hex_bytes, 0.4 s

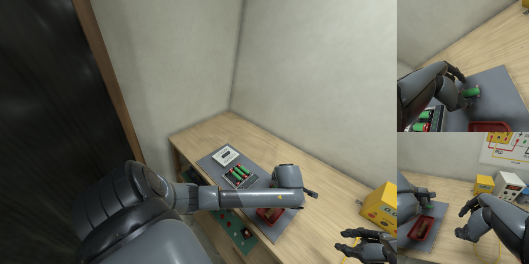R 386 465 118, -29 88 38, 88 9 46, 16, tips 17 24 123, 25 69 125, 6 44 75, -13 40 67. L 363 607 369, -1 100 0, -53 0 -85, 24, tips 17 -18 124, 26 -74 125, 6 -44 75, -13 -40 67. Base. Camera 654, 0 62 78, 100 0 0

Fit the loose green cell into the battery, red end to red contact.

800800800800800800D688008008008008008008008008008008008007FC8088EA800800800D6B8017B37F37F285F7ED800800800800800800800800800
